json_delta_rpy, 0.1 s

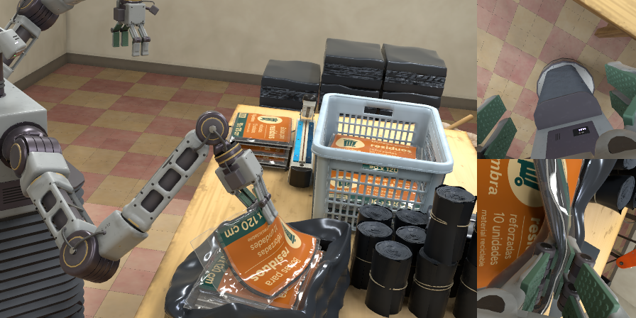R 358 -803 1038, 36 -50 -79, 45 -65 62, 5. L 428 -34 1224, 0 0 -100, 0 -100 0, 112. Camera -542 -1804 1713, 58 72 -38, 80 -60 8

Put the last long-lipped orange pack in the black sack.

{"right": {"position": {"x": -3.1, "y": 4.0, "z": -14.1}, "rotation": {"roll": 0.6, "pitch": 0.3, "yaw": 0.0}, "grip": 0.04}, "left": {"position": {"x": 0.2, "y": -0.5, "z": -0.1}}}
